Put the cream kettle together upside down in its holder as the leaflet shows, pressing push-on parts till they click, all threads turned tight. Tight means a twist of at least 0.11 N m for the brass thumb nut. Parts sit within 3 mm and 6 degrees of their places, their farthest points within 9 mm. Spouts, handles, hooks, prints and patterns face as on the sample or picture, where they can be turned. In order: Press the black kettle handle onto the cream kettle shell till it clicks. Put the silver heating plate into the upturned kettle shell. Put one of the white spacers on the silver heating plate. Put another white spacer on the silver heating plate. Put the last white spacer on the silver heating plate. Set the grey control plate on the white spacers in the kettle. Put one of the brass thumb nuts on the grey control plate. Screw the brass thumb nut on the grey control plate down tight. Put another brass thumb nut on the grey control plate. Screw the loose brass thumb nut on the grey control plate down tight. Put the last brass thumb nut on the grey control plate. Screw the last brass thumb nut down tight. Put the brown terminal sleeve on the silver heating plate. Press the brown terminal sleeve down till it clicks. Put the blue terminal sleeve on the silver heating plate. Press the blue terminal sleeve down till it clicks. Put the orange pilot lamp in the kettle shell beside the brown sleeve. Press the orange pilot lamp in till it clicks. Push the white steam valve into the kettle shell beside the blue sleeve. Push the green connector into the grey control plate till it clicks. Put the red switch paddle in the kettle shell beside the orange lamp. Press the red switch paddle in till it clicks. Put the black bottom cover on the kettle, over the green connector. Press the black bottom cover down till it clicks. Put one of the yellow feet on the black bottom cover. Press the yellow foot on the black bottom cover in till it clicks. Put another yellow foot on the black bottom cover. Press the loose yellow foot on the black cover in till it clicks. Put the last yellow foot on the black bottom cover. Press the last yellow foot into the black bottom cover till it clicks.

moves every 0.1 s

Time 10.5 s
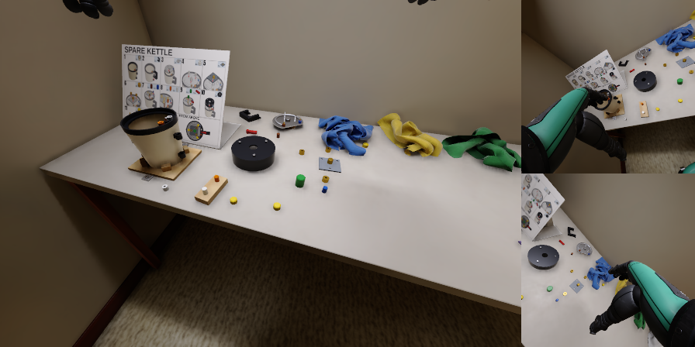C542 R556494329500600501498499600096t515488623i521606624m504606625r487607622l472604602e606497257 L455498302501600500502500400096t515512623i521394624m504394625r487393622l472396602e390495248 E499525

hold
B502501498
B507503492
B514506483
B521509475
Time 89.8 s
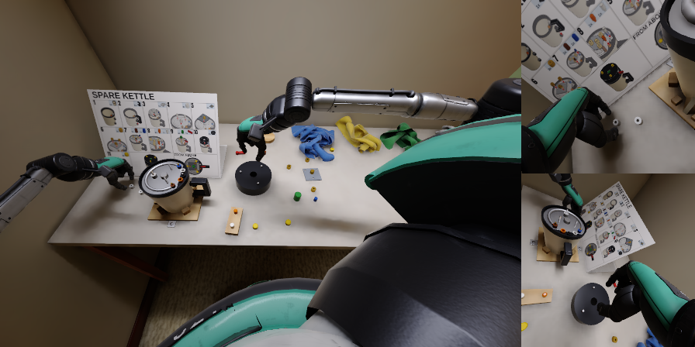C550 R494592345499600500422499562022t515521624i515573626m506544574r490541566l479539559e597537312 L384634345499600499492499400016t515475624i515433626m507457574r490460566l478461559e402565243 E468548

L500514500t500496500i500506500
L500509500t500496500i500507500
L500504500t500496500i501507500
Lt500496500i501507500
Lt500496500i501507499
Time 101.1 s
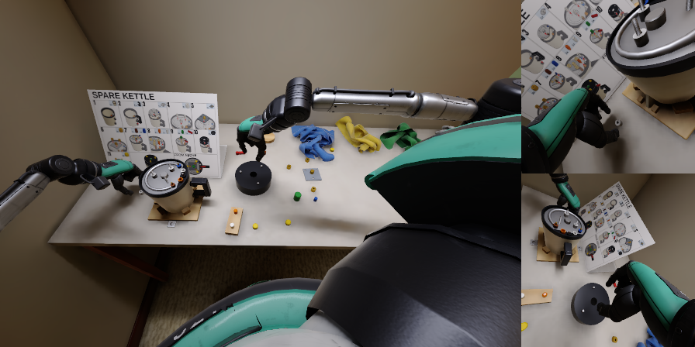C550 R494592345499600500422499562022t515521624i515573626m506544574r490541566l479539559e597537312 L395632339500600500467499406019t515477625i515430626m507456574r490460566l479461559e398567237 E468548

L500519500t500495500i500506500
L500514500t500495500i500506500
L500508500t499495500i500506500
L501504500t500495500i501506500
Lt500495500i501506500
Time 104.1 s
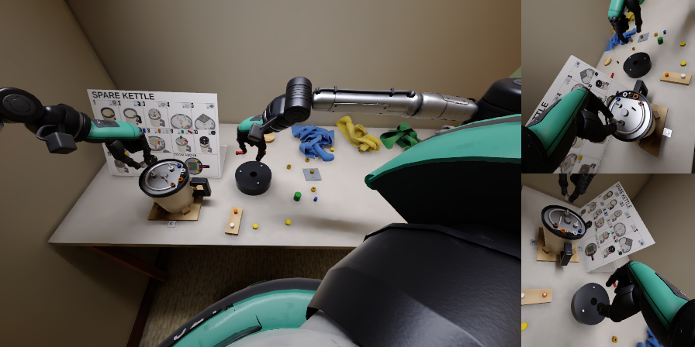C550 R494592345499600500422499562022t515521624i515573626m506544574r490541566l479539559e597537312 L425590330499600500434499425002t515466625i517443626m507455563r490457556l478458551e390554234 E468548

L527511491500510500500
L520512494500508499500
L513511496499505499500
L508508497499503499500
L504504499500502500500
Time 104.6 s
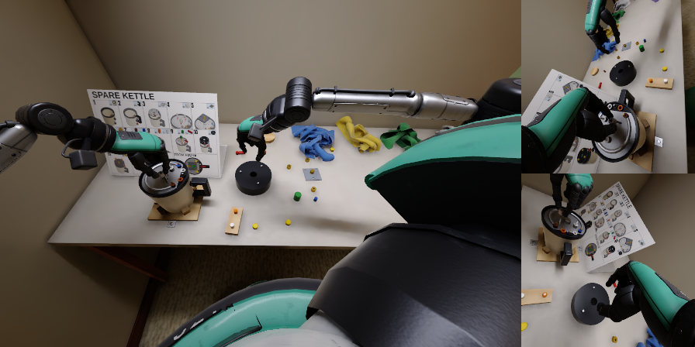C550 R494592345499600500422499562022t515521624i515573626m506544574r490541566l479539559e598537312 L435595327499600499425499434002t515466625i517443626m507455563r490457556l478458551e392557235 E468548

hold
L500500500t504490497
hold
hold
L499500500
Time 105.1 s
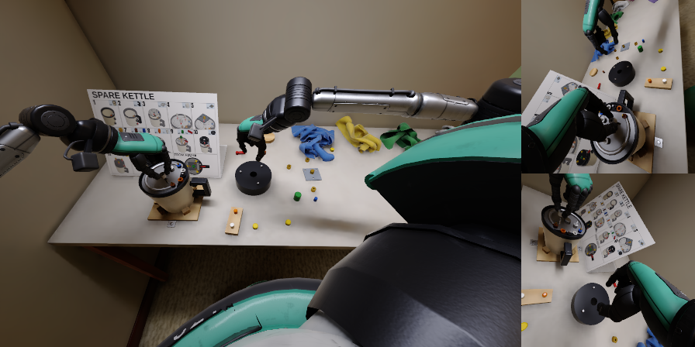C550 R494592345499600500422499562022t515521624i515573626m506544574r490541566l479539559e598537312 L435595327499600500424499435002t517466625i517443626m507455563r490457556l478458551e392557235 E468548

L499502501
L500503501t501490497
L501505501
L500505500
L500505500
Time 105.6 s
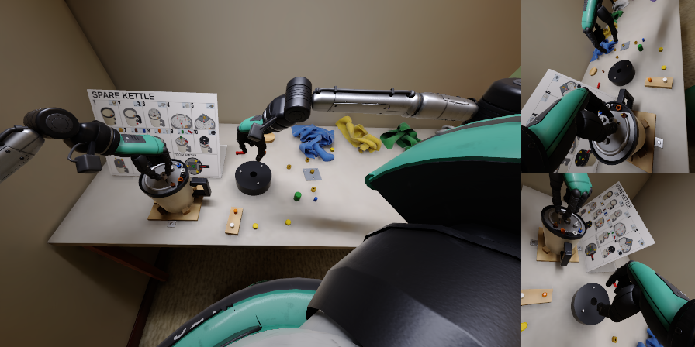C550 R494592345499600500422499562022t515521624i515573626m506544574r490541566l479539559e598537312 L435597328499600500424499435002t517466625i517443626m507455563r490457556l478458551e392558235 E468548

L500505500
L500506500
L500505500
L500505500
L500505500
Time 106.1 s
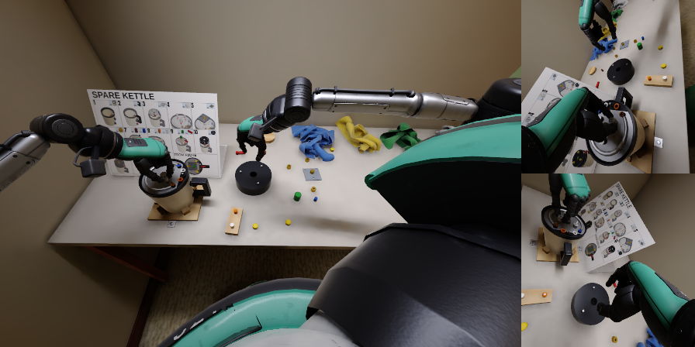C550 R494592345499600500422499562022t515521624i515573626m506544574r490541566l479539559e598537312 L435600328499600500424499435002t517466625i517443626m507455563r490457556l478458551e393559234 E468548

L500505499
L500505499
L500505500
L500506500
L500505500t500490497e499499499
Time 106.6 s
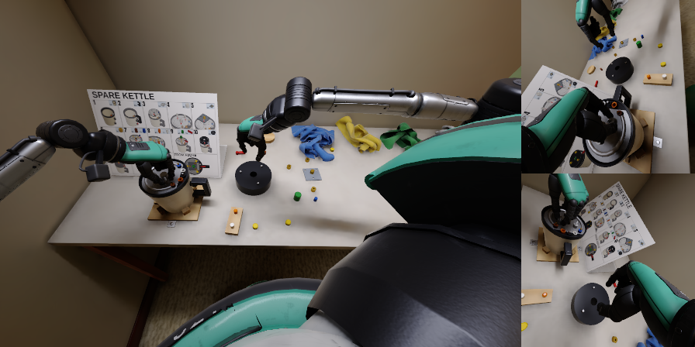C550 R494592345499600500422499562022t515521624i515573626m506544574r490541566l479539559e598537312 L435603328499600500424499435002t517466625i517443626m507455563r490457556l478458551e393560234 E468548

hold
hold
R506503503500497500500t500498500i500502500 Lt501493498i500507498
R513507505500493500500 L499500499t501498499i500503499
R521511508500489500500 L499499499t501500500i500499500
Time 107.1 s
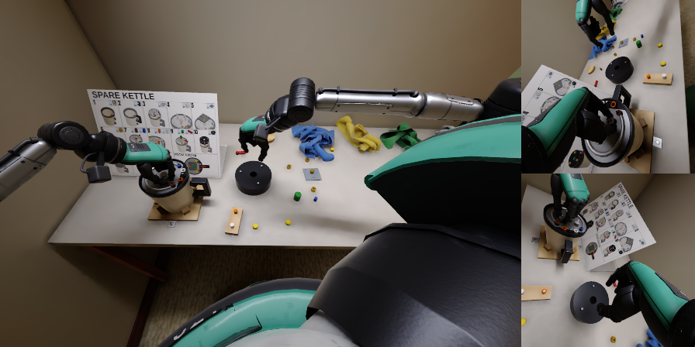C550 R497593346499600500419499558024t515520624i515574626m506544574r490541566l479539559e599536311 L435603328499600500424499435003t515467625i516443626m507455563r490457556l478458551e393560234 E468548

R526514510500486500500 L500498500t501501500
R531518512500484500500 L501495500t500502500i500498500
R535520513500482500500 L500491500t500502500i500498500
R538521514500480500500 L496484499t500505500i500493500m500500502r500501501l500501501
R538520515500480500500 L490478497t500509500i499489500m500499504r500501502l500500503
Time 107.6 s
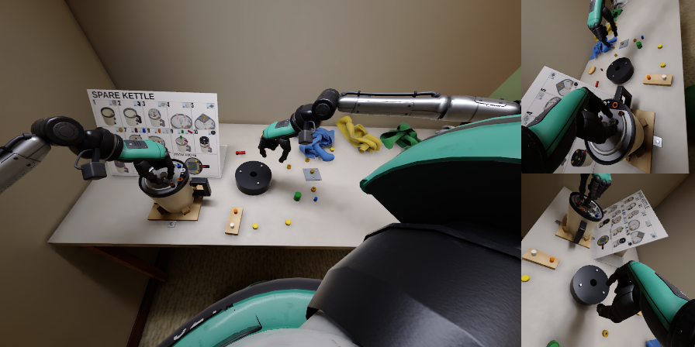C550 R513603352499600500405499532025t515519624i515574626m506544574r490541566l479539559e605532303 L434600327499600500424499434008t516470625i516439626m507455563r490457556l478458551e392558234 E468548

R537520515500480500500 L477478493t500509499i499489499m500501505r500502506l500501504
R536521514500480500500 L465482490500499500500m499502508r500501504l501502506
R536521514500479500500 L456485488m499502507r500502506
R536520513501479500500 L452488487t499501500r500501505l500500502
R537520513501480500500 L450492487m500500502r500501503l500500502e491491483
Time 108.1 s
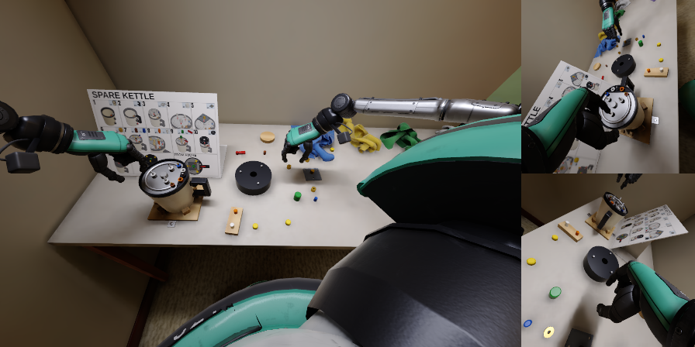C550 R532613360499600500400499497025t515519624i515574626m506544574r490541566l479539559e605534304 L416591322499600500425500434022t515479624i515428625m506457573r490460564l478460558e387555227 E468548

R536520514500480500500 L450495486500499500500r500500502e492491484
R534519513500481499500 L453498487l501501502e494494487
R531518512500483499500 L457502488e496497490
R526515510500485499500 L464504490
R522512508500488500500 L470505492m500500501
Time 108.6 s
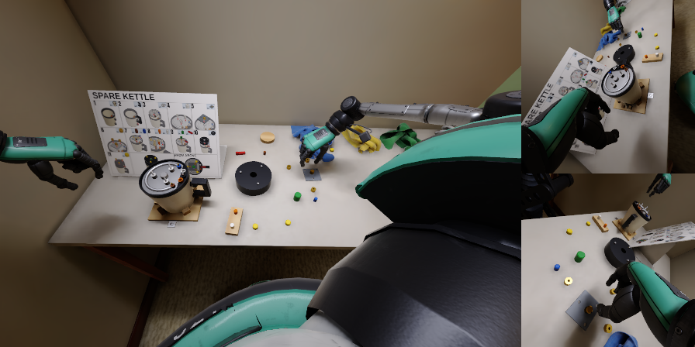C550 R548623366499600500406499466025t515519624i515574626m506544574r490541566l479539559e600539310 L393591316500600500426500433022t515479624i515427625m506457574r490460566l479461560e384552220 E468548

R517509506501491500500 L478505494
R512506505501494500500 L485505496
R506503503500496499500 L492503497
hold
hold
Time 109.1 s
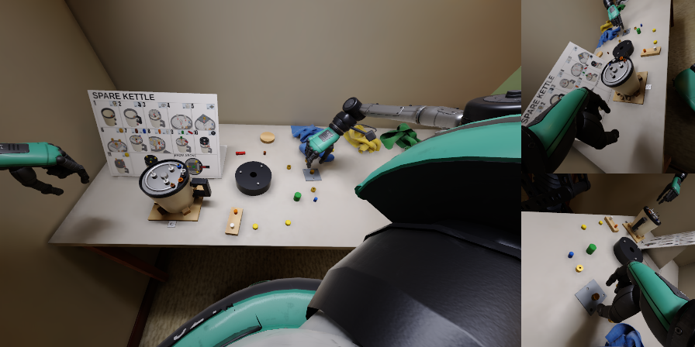C550 R554626369499600500410499457025t515519624i515574626m506544574r490541566l479539559e597542312 L386593314500600500426500433022t515479624i515427625m506457574r490460566l479461560e384552219 E468548

hold
R500510499t500506500i500494500
R500519499
R500523499i500494500
R499519500501501500500t500505500i500494500
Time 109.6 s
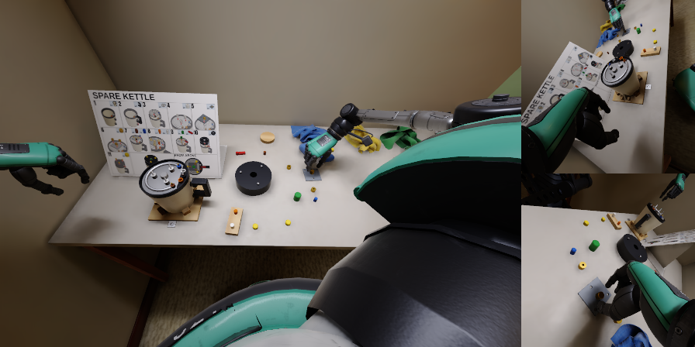C550 R554632368500600500410500457017t515525624i515569626m506544574r490541566l479539559e595545313 L386593314499600500426500433022t515479624i515427625m506457574r490460566l479461560e384552220 E468548

R499514499t500504500i500494500
R500509499t500504500i500494500
Rt500505500i500493500
R500501500i501493500
Rt500505500i501493500
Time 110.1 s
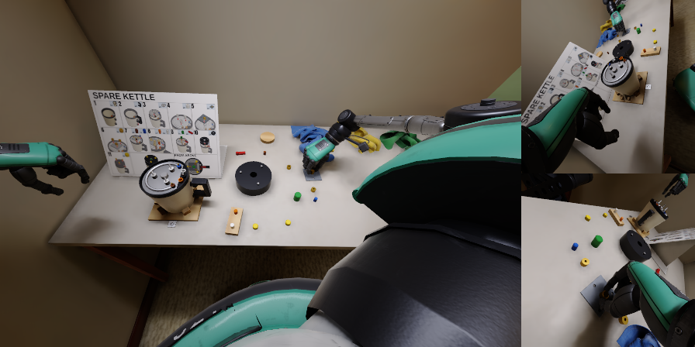C550 R553637368499600501409500458007t515530625i516560626m506544574r490541566l479539559e594546314 L386593314499600500426500433022t515479624i515427625m506457574r490460566l479461560e384552220 E468548

Rt500500499i501492500
Rt500505499i501493498
Rt501514496i502485494m500500498r500500497l500500498
Rt502524492i503480491m500500497
R501501500t503526491i504478490m500500497r500500497l501500497
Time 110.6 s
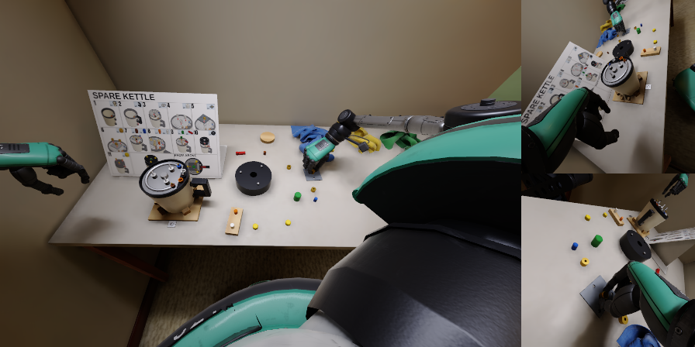C550 R553637368499600501409500458004t515531625i516556626m506544572r490541564l479539558e594546314 L386593314499600500426500433022t515479624i515427625m506457574r490460566l479461560e384552220 E468548

Rt503526491m500500497r500500497l501501497
Ri504477490m500500497r500500497
R500500499m500500497r500500497l500501498
R499495499m500500497r500500497l500500498
R496489498500502500500t502521492i502480491m500500497l500500498
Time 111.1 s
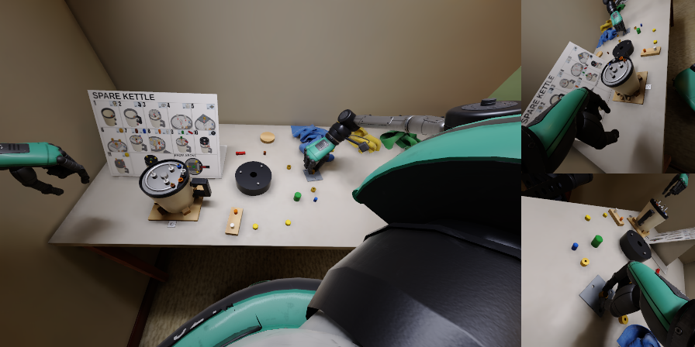C550 R553636368500600500409500458003t515532625i518557626m506544568r490540560l479540554e595546313 L386593314499600500426500433022t515479624i515427625m506457574r490460566l479461560e384552219 E468548

R488481497500505500500t502514496i500486495m500500497r500501497l500501498
R480476495500508500500t504511497i500488496m500500497l500501498
R471471492500511500500t505512497m500500497r500501498
R465468490500513500500i502487495m500501498r500501498l500501499
R460466489500514500500t502512497i502488496
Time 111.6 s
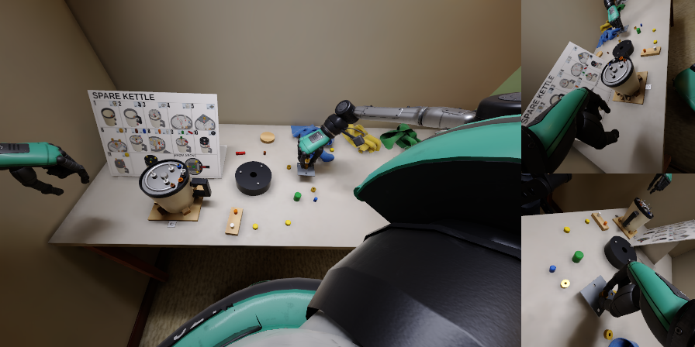C550 R542624365500600501404500472004t516532625i516557626m506544563r490542557l478541551e600539309 L386593314499600500426500433022t515479624i515427625m506457574r490460566l479461560e384552220 E468548

R459466489500515501500
R459466489500516501500
R459466488500516501500
R459465488500515500500
R460466488499515500500
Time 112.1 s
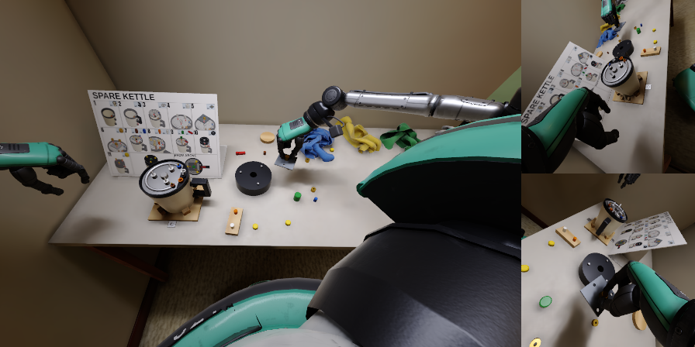C550 R521606359500600501400500499005t517532625i516557626m506545563r490542556l478542551e603535306 L386593314499600500426500433022t515479624i515427625m506457574r490460566l479461560e384552220 E468548

R459466489499516501500
R458467489499516501500
R456469488500516501500t499512496r500501500
R455474487500517500500e485506517
R452482486500518500500e478508522
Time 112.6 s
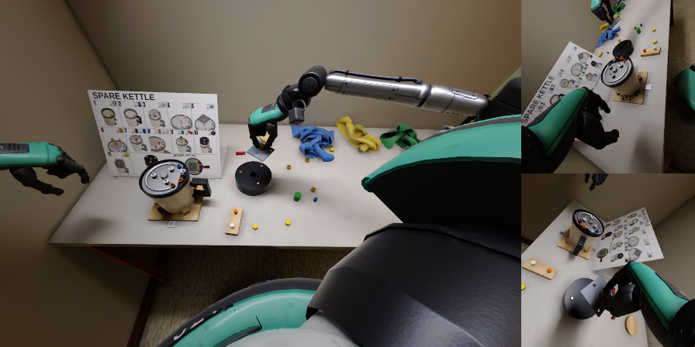C550 R499590352500600500404500527005t515532625i516558626m506545563r490543556l478542551e599536311 L386593314499600500426500433022t515479624i515427625m506457574r490460566l479461560e384552220 E468548

R450490486500519500500t501513496i502486495e472508526
R449496486500519501500e463512528
R450499486500519501500t502515495i503484494e457513528
R450500485500519501500t502518495i503482493
R450500485500519500500t502520494i504480492
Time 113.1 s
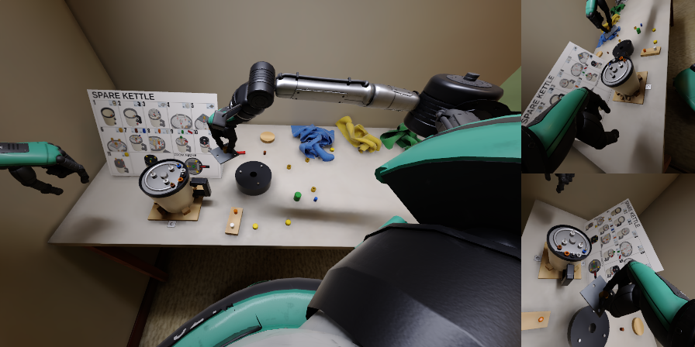C550 R473587345500600500417500557004t515532624i516557626m506545563r490543556l478542551e579542325 L386593314499600500426500433022t515479624i515427625m506457574r490460566l479461560e384552219 E468548

R450499486500519500500t502522492i504478490
R450501486500519500500t502524491i503476489
R450504485500519500500t505523491
R451507485500519500500t508523491
R456508487501517501500t509523491e442506499
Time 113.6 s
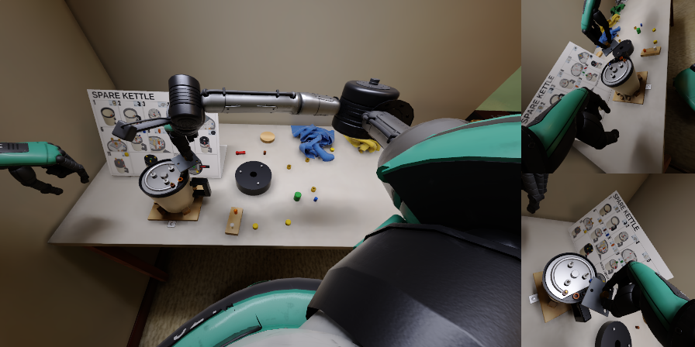C550 R448589337500600500441500581003t511533624i518556626m506545563r490543556l478542551e547549332 L386592314499600500426500433022t515479624i515427625m506457574r490460566l479461560e384552219 E468548

R462510488501514501500e450504496
R470509491501511500500
R476508493500509500500t509524491
R483504495500506501500
R489504496500504500500
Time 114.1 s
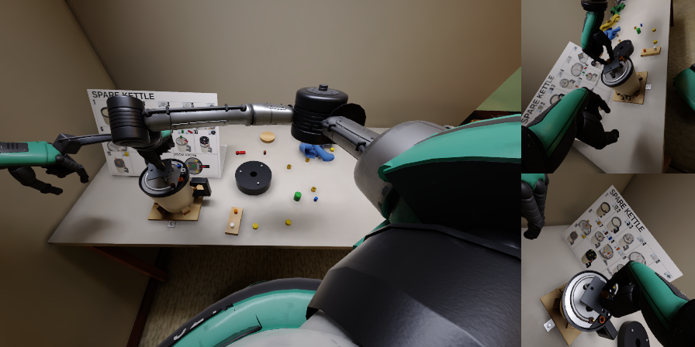C550 R433593333499600500458500591004t514532624i518556626m506545563r490543556l478542551e528551329 L386592314499600500426500433022t515479624i515427625m506457574r490460566l479461560e384552219 E468548

R495502498
hold
hold
Rt504521493i502480492
Rt502514496i501487495m500500499
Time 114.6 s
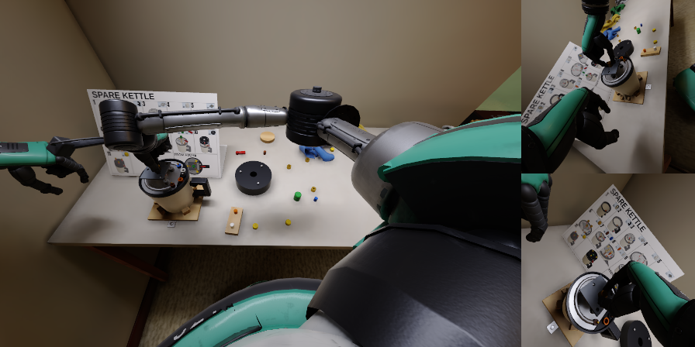C550 R431593332500600500459500591004t519532625i517557626m506545563r490543556l478542551e525551329 L386592314499600500426500433022t515479624i515427625m506457574r490460566l479461560e384552219 E468548

R501500501t501512496i501490496
R502501503502498500500t499512497i502489496
R503502503502497500500
R502503502t499511497
R501505500
